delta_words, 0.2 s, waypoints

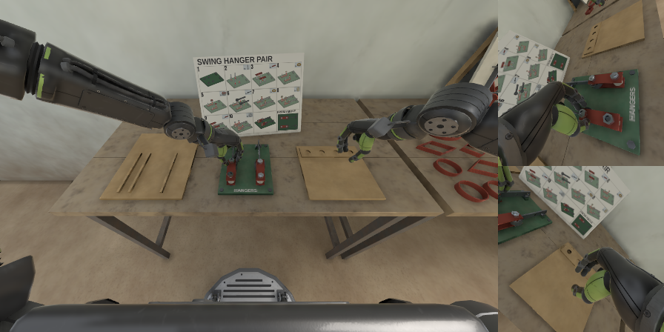R 286 344 336, 1 100 0, -25 1 97, 24, tips 15 27 124, 24 66 125, 6 66 125, -10 40 66, -21 39 59. L -59 410 371, 3 100 3, -79 4 -61, 23, tips 15 -28 124, 24 -66 126, 6 -66 125, -10 -41 66, -21 -39 60. Base. Head 0 50. Camera 464, 0 77 64, 100 0 0

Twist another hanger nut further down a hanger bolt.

R left 1 close 1t500500500i500500500m501500500r500500500l500500499 L left 1 down 1 ccw 6 close 1t500500500m500500500r500500499l500500500 B500500500
